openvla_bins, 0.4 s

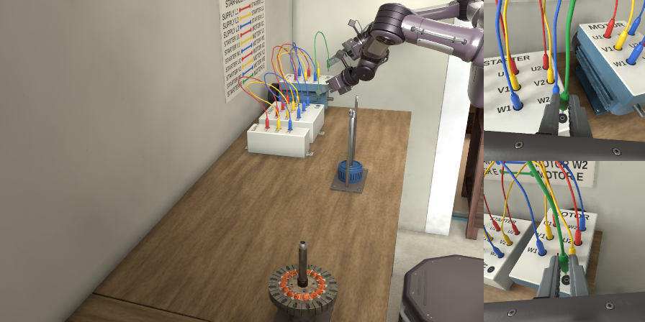R 358 -399 1887, -83 51 25, 1 -43 90, 10. L 294 -261 1747, -63 26 74, 65 -36 68, 11. Base. Camera 667, -5 -90 -43

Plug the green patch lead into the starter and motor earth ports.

128 139 132 128 128 128 0 129 139 134 128 128 128 0 128 128 128
